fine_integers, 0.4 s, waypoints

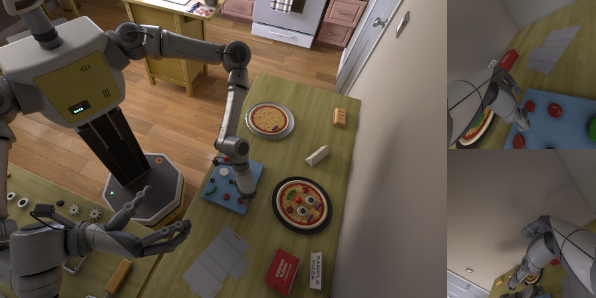R 709 -39 1344, -10 98 -17, 99 10 2, 104, tips 9 -10 133, 25 112 135, 7 113 135, -11 113 131. L 699 239 903, 2 -1 -100, -94 33 -2, 22, tips 15 -24 122, 17 -78 124, 7 -47 80, -11 -44 71. Camera 917 -65 1831, -40 37 -84, 67 74 0
70892,-3944,134442,-12446,-13972,-10663,10370,876,-994,13308,2490,11223,13493,653,11267,13535,-1139,11306,13135,69856,23924,90329,-18066,25593,-277,2223,1530,-2385,12209,1696,-7772,12374,680,-4684,7984,-1067,-4366,7127

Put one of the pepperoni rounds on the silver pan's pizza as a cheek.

70851,-3903,134466,-12441,-13978,-10675,10370,876,-993,13309,2491,11221,13493,654,11266,13535,-1140,11305,13136,69841,23912,86570,-17967,25623,-276,2196,1574,-2369,12214,1699,-7777,12371,678,-4685,7994,-1065,-4371,7075
